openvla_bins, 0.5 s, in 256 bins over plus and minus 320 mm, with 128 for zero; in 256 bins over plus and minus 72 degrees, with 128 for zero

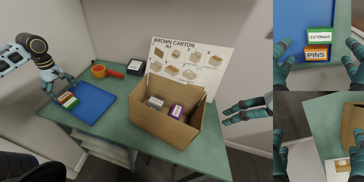R 312 96 289, 0 70 71, -85 -37 36, 112, tips 18 -66 131, 19 66 131, -19 66 131, -19 -66 131. L -356 -7 543, 1 70 71, -51 62 -60, 88, tips 19 52 131, 19 -52 131, -19 -52 131, -19 52 131. Base. Head 18 46. Camera 513, 0 -70 -71

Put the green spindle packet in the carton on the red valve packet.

128 128 128 128 128 128 255 128 128 128 128 128 128 128 128 128 128 128 128 127 131 131 128 128 128 202 128 128 128 128 128 128 128 128 128 128 128 128 128 128 128 128 128
